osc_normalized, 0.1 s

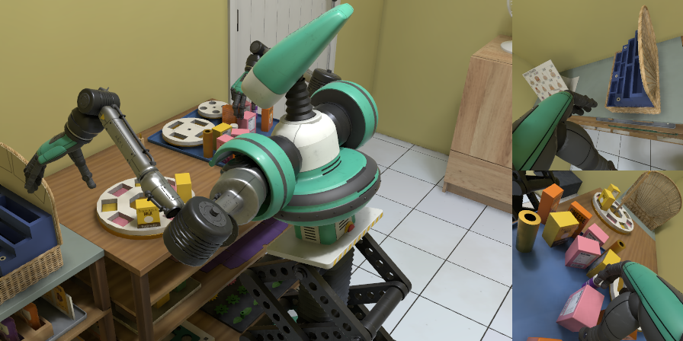R 569 -417 863, 0 0 -100, -6 100 0, 71, tips 15 4 124, 24 89 125, 6 89 125, -10 40 66, -22 39 59. L 359 490 1087, -1 0 -100, -81 -59 1, 96, tips 15 12 123, 21 -106 124, 4 -106 125, -13 -107 122, -28 -104 102. Base. Camera -585 1079 1753, 51 -69 -52, -80 -60 2

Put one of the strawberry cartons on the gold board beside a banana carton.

[0.000, 0.001, -0.033, 0.000, 0.000, 0.000, -0.48, 0.000, 0.000, 0.000, 0.000, 0.000, 0.000, 0.000, 0.000, 0.000, 0.000, 0.000, 0.000, 0.000, 0.000, 0.000, 0.000, 0.000, 0.000, 0.000, 0.000, 0.000, -1.00, 0.000, 0.000, 0.000, 0.000, 0.000, 0.000, 0.000, 0.000, 0.000, 0.000, 0.000, 0.000, 0.000, 0.000, 0.000, 0.000, 0.000, 0.000]
